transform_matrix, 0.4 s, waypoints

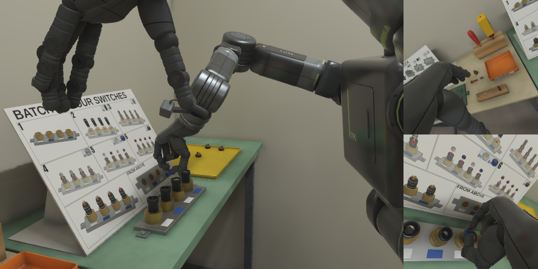R 497 -41 87, 0 0 -100, 83 -55 0, 6, tips 17 32 107, 18 60 108, 7 45 63, -10 43 56, -22 42 51. L 440 371 310, 0 0 -100, -100 0 0, 96, tips 15 12 123, 21 -106 124, 4 -106 125, -13 -107 122, -28 -104 102. Base. Camera 325 672 343, 13 -97 -22, -99 -13 -2
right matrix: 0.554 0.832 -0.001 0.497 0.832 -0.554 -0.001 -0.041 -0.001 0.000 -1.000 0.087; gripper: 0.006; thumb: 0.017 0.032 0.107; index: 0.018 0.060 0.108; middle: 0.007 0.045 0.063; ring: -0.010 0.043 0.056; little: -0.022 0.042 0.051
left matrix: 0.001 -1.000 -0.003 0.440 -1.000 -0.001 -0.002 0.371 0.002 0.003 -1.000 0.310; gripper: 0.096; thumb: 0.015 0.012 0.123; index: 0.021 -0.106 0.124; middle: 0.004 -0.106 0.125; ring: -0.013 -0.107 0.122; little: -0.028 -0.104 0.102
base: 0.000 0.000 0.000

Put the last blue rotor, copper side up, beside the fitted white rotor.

right matrix: 0.622 0.783 0.008 0.504 0.783 -0.622 -0.003 -0.009 0.002 0.008 -1.000 0.074; gripper: 0.000; thumb: 0.017 0.035 0.105; index: 0.019 0.055 0.105
left matrix: 0.001 -1.000 -0.003 0.439 -1.000 -0.001 -0.001 0.371 0.001 0.003 -1.000 0.311
